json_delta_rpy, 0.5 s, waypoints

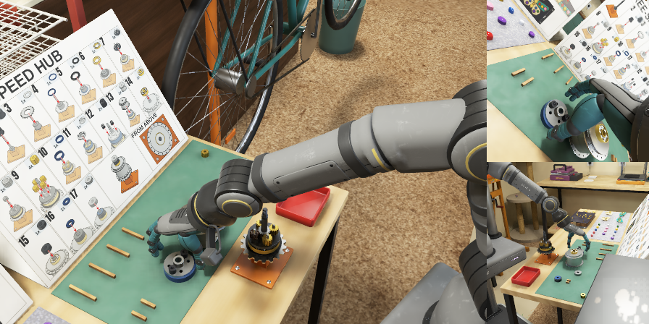R 459 249 34, -1 0 -100, 93 38 0, 66, tips 12 -1 105, 20 78 106, 5 79 106. Camera 14 538 722, 53 -51 -68, -69 -72 1

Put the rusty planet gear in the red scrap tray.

{"arm": {"position": {"x": -0.2, "y": -0.6, "z": 22.5}, "rotation": {"roll": 0.1, "pitch": -0.3, "yaw": 0.0}, "grip": 0.83, "thumb": {"thumb_x": 0.1, "thumb_y": 0.3, "thumb_z": 0.0}, "index": {"index_x": 0.0, "index_y": 0.2, "index_z": 0.0}, "middle": {"middle_x": -0.1, "middle_y": 0.2, "middle_z": 0.0}}}
